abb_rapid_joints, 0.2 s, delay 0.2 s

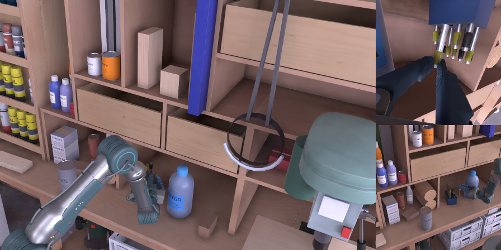R joints -23 48 116 -50 -79 23, 543 416 157, 32 95 -1, -93 32 20, 12. Torso joints 247. Camera 184 -864 1204, 32 81 -49, 94 -33 8
MoveAbsJ [-22.7,48.4,116.4,-49.6,-79.4,22.6], vmax, fine, tool0;
g_MoveTo 12.1;
Set_torso [247.4];

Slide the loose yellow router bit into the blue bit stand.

MoveAbsJ [-22.7,51.8,112.8,-53.5,-85.4,16.9], vmax, fine, tool0;
g_MoveTo 0.1;
